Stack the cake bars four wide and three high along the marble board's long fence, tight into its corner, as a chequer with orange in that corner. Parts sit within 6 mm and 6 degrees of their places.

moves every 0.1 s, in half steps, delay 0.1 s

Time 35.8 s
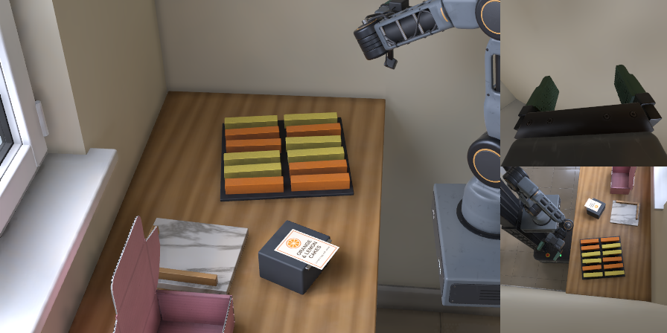C538 R582723681560507580420515559094e605678590

hold
R500502500
R500512500e500512500
R500522500e500524500
R500532500e502534499
R500540500e498538501
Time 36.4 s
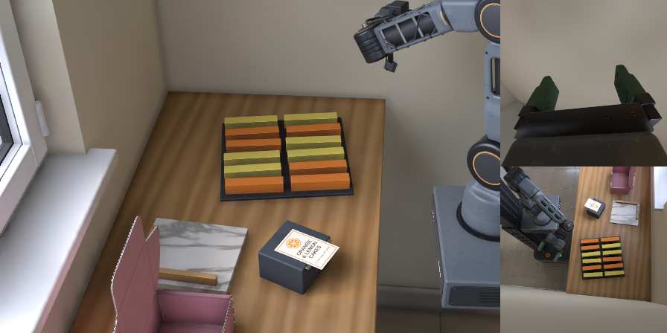C538 R582727681560507580420515559094e605682590

R500550500e495540503
R500546500e497540502
R500542500e498540501
R500538500e500540500
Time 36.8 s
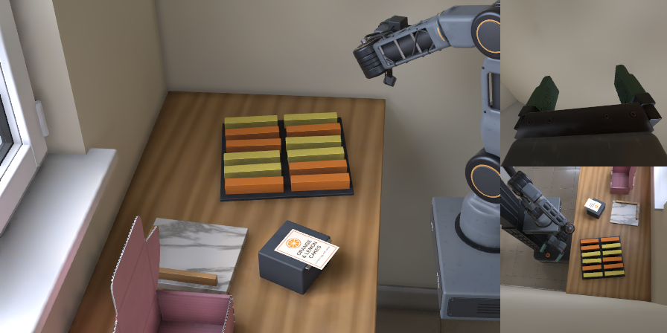C538 R582737681560507580420515559094e605691591

R500540500e500540500
R500540500e500540500
R500538500e500540500
R500540500e500540500
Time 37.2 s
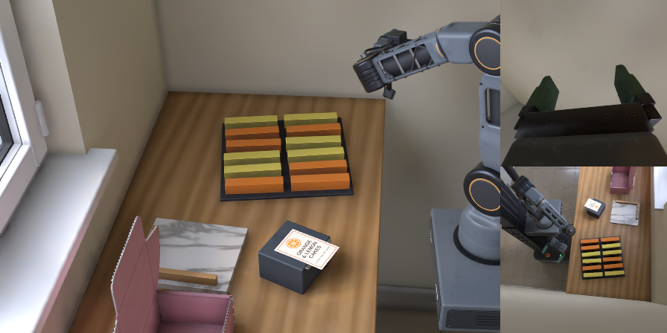C538 R582746681560507580420515559094e605700591

R500538500e500540500
R500540500e500540500
R500540500e500540500
R500540500e500540500
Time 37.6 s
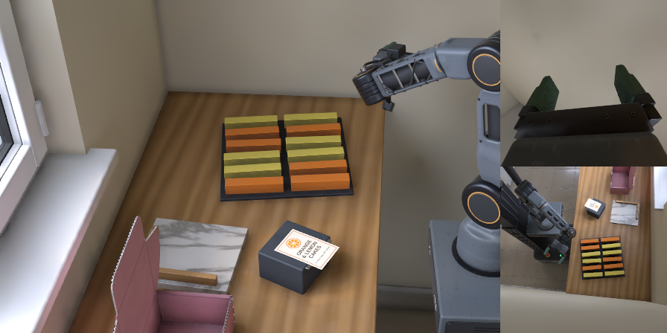C538 R582755681560507580420515559094e605709591

R500538500e500540500
R500538500e500540500
R500538500e502540499
R500538500e500540500
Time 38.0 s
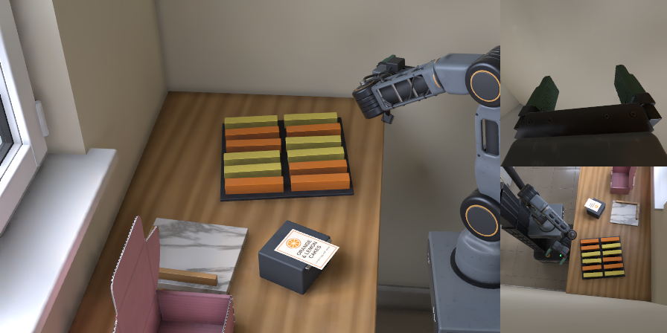C538 R582764681560507580420515559094e605718591

R500538500e500540500
R500534500e503540498
R500524500e504536495
R500512500e503520498
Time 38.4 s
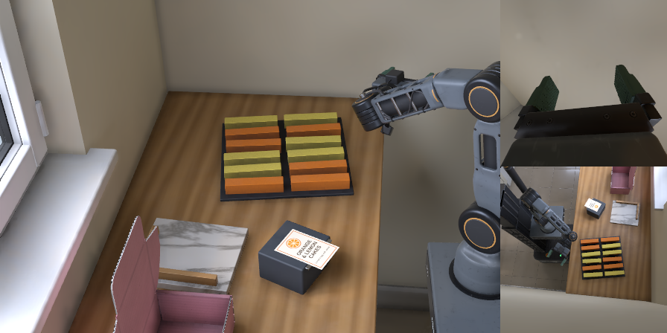C538 R582771681560507580420515559094e605726590

hold
hold
hold
hold
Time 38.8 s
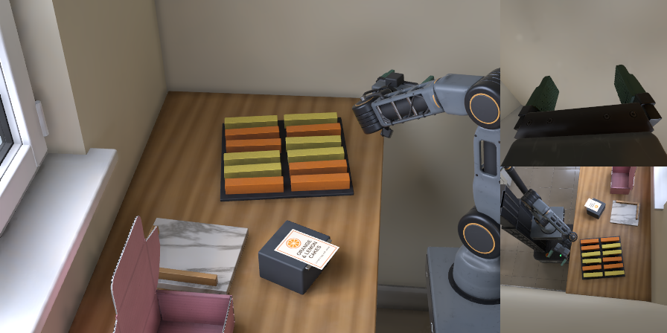C538 R582772681560507580420515559094e605727590

R499502498499500503460
R494506487493506515460
R489512476484512530460
R485520467479514541500
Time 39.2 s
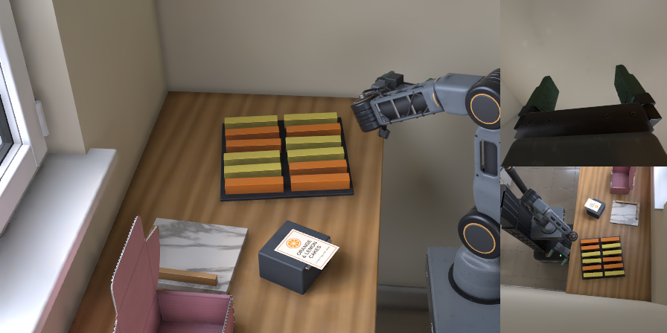C538 R581774678562519576422509562093e606727589

R483524461477514547500
R480524456475516551460
R476526454476516553463
R473526453476516553500
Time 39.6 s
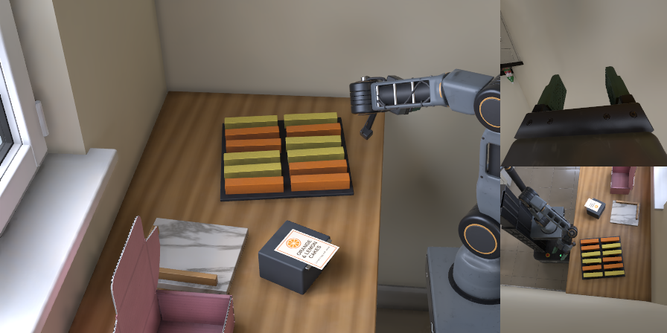C538 R576779669556554563429492570057e610726585

R472524452475516551500
R468522454475516551500
R467522455475516551500
R465520459476516550500
